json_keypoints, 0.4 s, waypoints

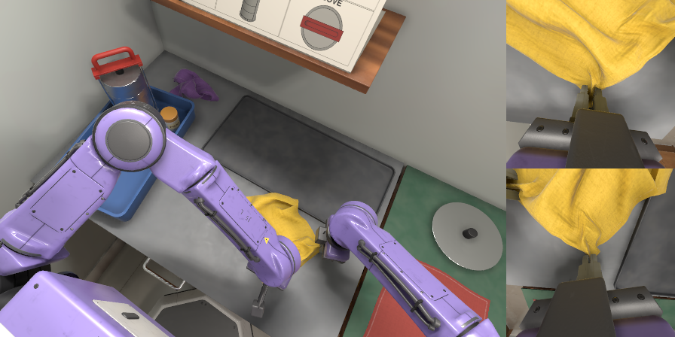R 473 -174 33, 0 0 -100, 93 36 0, 2. L 338 -80 13, 1 0 -100, 4 -100 0, 13. Base. Camera 219 -79 798, 40 22 -89, 55 -84 4
{"right": {"points": [473.0, -173.4, 153.1, 462.3, -177.7, 33.2, 482.7, -169.9, 33.1]}, "left": {"points": [337.2, -80.6, 133.4, 338.7, -96.4, 13.4, 337.4, -63.7, 13.5]}, "base": [0.0, 0.0, 0.000]}

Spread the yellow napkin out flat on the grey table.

{"right": {"points": [473.5, -173.5, 153.1, 463.7, -177.5, 33.1, 482.4, -170.4, 33.0]}, "left": {"points": [339.4, -79.9, 131.3, 339.8, -91.4, 11.3, 338.8, -68.1, 11.3]}}
